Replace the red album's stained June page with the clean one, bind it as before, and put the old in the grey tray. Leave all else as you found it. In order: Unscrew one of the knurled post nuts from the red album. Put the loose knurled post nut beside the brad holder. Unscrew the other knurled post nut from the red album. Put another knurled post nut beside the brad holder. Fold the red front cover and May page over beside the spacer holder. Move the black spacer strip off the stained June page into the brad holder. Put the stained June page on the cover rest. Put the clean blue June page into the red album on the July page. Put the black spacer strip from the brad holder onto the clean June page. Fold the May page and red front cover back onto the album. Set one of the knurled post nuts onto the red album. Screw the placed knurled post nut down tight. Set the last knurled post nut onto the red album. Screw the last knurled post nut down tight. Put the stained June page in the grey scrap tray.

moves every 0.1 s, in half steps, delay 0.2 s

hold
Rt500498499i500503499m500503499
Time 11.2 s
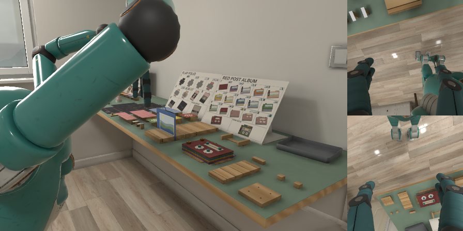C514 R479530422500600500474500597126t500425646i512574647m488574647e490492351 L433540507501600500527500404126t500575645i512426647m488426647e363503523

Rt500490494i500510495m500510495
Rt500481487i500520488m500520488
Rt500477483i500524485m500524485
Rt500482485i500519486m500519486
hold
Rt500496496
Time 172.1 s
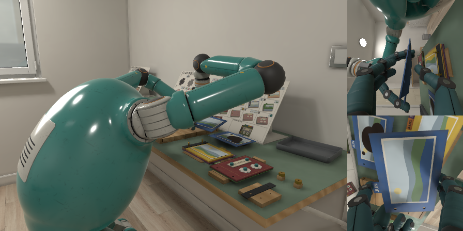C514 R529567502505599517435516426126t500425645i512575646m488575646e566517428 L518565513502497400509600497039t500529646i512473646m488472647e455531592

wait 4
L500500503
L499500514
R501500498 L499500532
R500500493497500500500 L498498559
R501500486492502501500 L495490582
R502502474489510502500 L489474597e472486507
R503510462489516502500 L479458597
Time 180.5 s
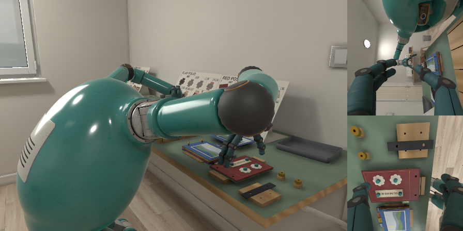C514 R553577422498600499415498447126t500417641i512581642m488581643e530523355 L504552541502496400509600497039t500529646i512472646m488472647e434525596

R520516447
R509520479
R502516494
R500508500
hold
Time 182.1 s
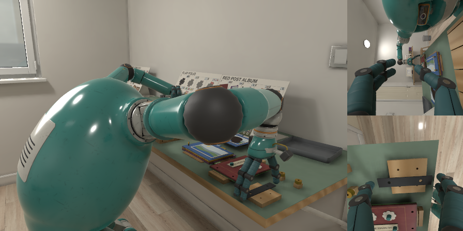C514 R559590406498600499415497447126t500425645i512573646m488572647e515524348 L504552541502496400509600497039t500529646i512472646m488472647e434525596

R500502500
Rt500497499
hold
Rt500505500i500497500m500496500
Ri500496500m500495500
Rt500505500i500496500m500495500
Rt500501500i500501500m500501500
Rt500507502i500495501m500495501
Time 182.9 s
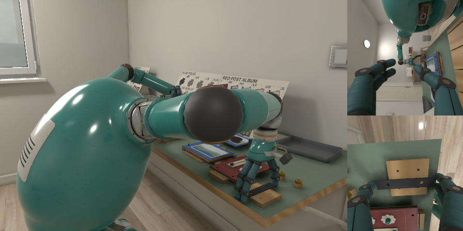C514 R558592407498600499415497447121t500431645i512569647m488569647e515524348 L504552541502496400509600497039t500529646i512472646m488472647e434525596

Rt500501500i500498500m500498500
Rt500508502i500493502m500492502
Rt500519503i500486503m500485503
Rt500525504i500482504m500482504
Rt500521503i500485503m500485503
Rt500516502i500484503m500497500
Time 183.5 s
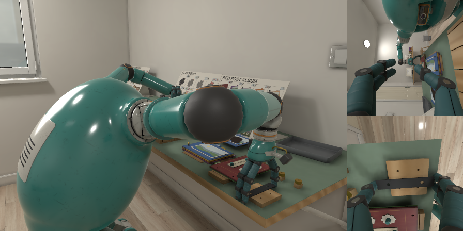C514 R558592407498600499415497447114t500434646i512566648m488565648e515524348 L504552541502496400509600497039t500529646i512472646m488472647e434525596

Rt500512501i500485503m500503499
Rt500508501i500487503m500506499
Rt500502500i500490502m500508498
R500496500t500499500i500492502m500507498
R500492500t500498500i500493502m500507498
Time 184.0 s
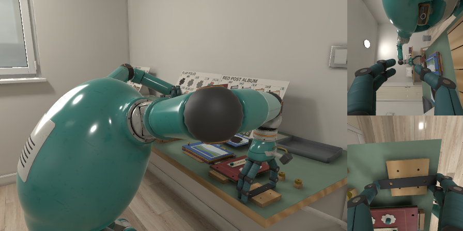C514 R559592407498600499415497447108t500439647i512570646m488559649e515524348 L504552541502496400509600497039t500529646i512472646m488472647e434525596

R500486500t500499499i500495501m500501499
R500480500t500499500i500497501m500500499e500508497
R500470500i500498500
R496460505i500499500m500501500
R488456526t500501500
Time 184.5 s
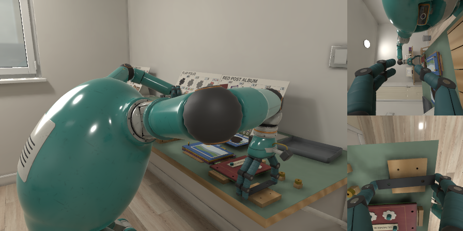C514 R558589407498600499415497447115t500433646i512567647m488564647e515525347 L504552541502496400509600497039t500529646i512472646m488472647e434525596

R478458551500502500500t500500499m500501500
R469474577i500499500m500501500
R464492593e581496542
R461500598t500501500m500499500
R459500600m500499500
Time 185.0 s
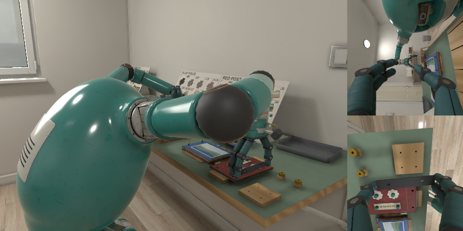C514 R554579417499600499414498448117t500432645i512567647m488565647e522524351 L504552541502496400509600497039t500529646i512472646m488472647e434525596

R459500600500502503500
R461500601
R461500601
R459500600e574490614
R459500600502502501500e561488622
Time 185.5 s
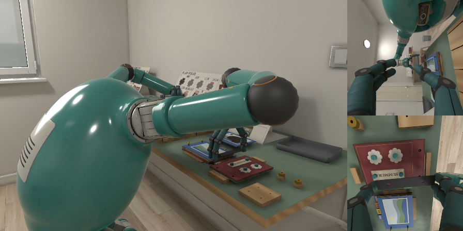C514 R544579445498600498414497449116t500432645i512567646m488565647e549522371 L504552541502497400509600497039t500529646i512472646m488472647e434525596

R459498600e548488625
R459500600
R461500598
R461500598
R462500597502502501500
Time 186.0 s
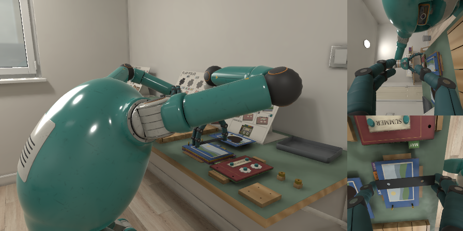C514 R533578472498600498414498450116t500432645i512567646m488565647e565520405 L504552541502497400509600497039t500529646i512472646m488472647e434525596

R467510580e494498594
R475518559
R489520532
R497520510
R500514500
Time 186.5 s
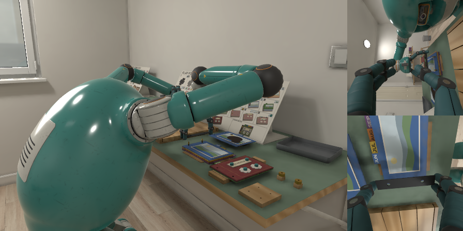C514 R524581496498600498413497451116t500432645i512567646m488565647e566520434 L504552541502496400509600497039t500529646i512472646m488472647e434525596

R501508498
hold
hold
hold
R496508499
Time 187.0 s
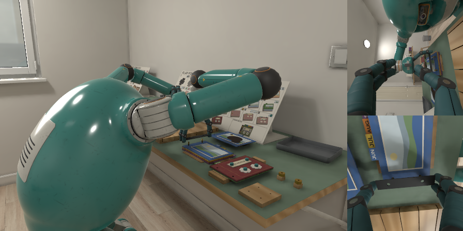C514 R524584497498600499413498450116t500432645i512567646m488565647e567521435 L504552541502496400509600497039t500529646i512472646m488472647e434525596

R494514498
R496514499
R500508500
R502508501
R500510500
R500508500
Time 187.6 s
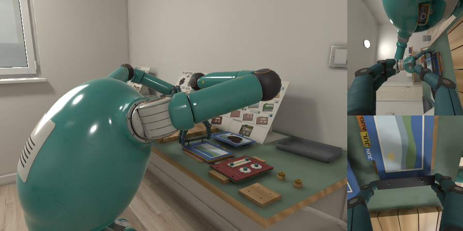C514 R523586497498600499413498450116t500432645i512567646m488565647e567523436 L504552541502496400509600497039t500529646i512472646m488472647e434525596

R500506500
R503506500
R503506500
R501506498
R498504499
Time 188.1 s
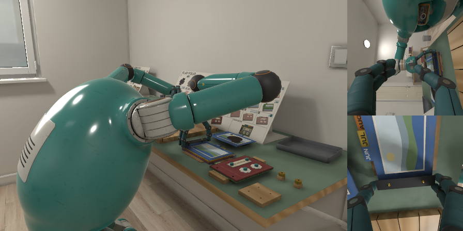C514 R523588497498600499413498450116t500433645i512568646m488565647e567524436 L504552541502496400509600497039t500529646i512472646m488472647e434525596

R499504502
R499502504
R498502503
R497502500
R500504497
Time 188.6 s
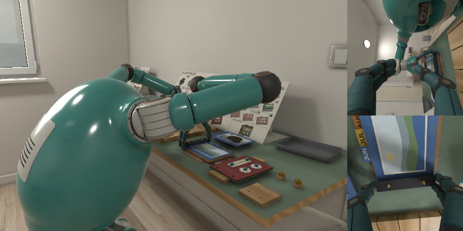C514 R523590497498600499413498450116t500433645i512568646m488565647e567524436 L504552541502496400509600497039t500529646i512472646m488472647e434525596

R502504497
R501504498
R500504500
hold
hold
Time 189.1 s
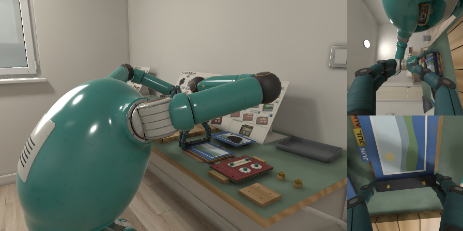C514 R523590497498600499413498450116t500433645i512568646m488565647e567525436 L504552541502496400509600497039t500529646i512472646m488472647e434525596

hold
Ri500499500
Ri500500501
Rt500498500i500502500m500502500
Rt500497500i500503500m500503500
Rt500495500i500504500m500504500
